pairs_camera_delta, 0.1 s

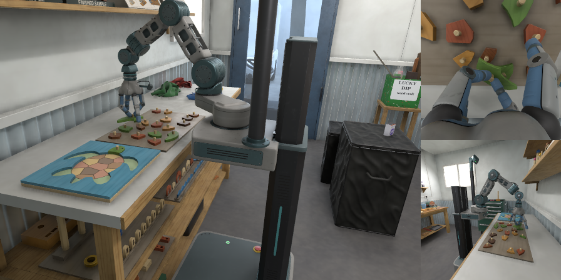R -363 -123 1460, -3 93 37, -88 15 -46, 5, tips 0 -11 156, 98 0 156, 0 13 156, -98 0 156. Base. Camera 1309, 3 -93 -36

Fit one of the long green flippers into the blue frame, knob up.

position x=-15 y=+18 z=-48 rotation rx=-0.5 ry=+0.5 rz=+0.1 grip=-5 thumb thumb_x=+0 thumb_y=+17 thumb_z=-10 index index_x=+0 index_y=+0 index_z=+0 middle middle_x=+0 middle_y=-27 middle_z=-18 ring ring_x=+0 ring_y=+0 ring_z=+0
